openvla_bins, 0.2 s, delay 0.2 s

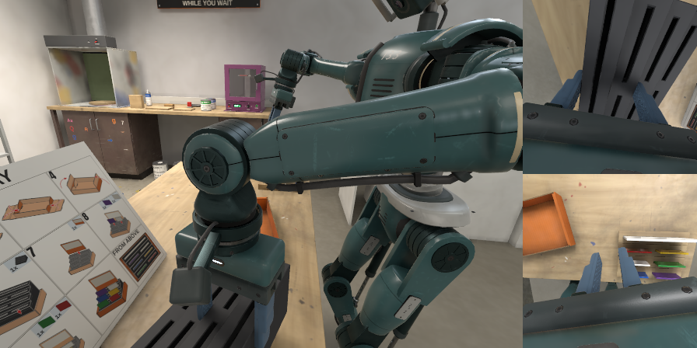R 32 -157 865, -31 90 32, -11 -36 92, 26. L -35 178 316, -1 93 36, -90 -17 40, 69. Base. Camera 399, 2 -93 -36

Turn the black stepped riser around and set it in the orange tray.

128 128 128 128 128 128 60 124 113 154 127 177 147 136 128 128 128
